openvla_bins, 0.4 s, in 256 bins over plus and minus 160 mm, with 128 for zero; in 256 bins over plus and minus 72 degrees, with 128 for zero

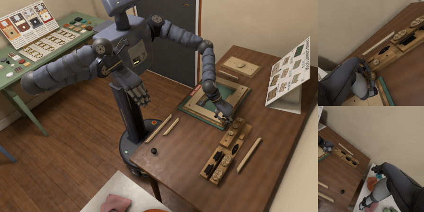R -90 -44 884, 11 68 73, 78 39 -49, 96, tips 15 -12 123, 21 106 124, 4 106 125, -13 107 122, -28 104 102. L 357 84 1219, 12 69 72, -78 -38 49, 14, tips 17 -26 106, 18 -67 108, 6 -44 64, -10 -42 57, -22 -41 52. Base. Camera 1052, -11 -68 -72

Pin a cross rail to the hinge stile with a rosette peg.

128 128 128 128 128 128 255 128 128 128 128 128 128 128 128 128 128 128 128 128 128 128 129 114 161 128 128 128 0 128 127 128 128 128 128 128 127 127 128 128 128 128 127 127 128 128 128
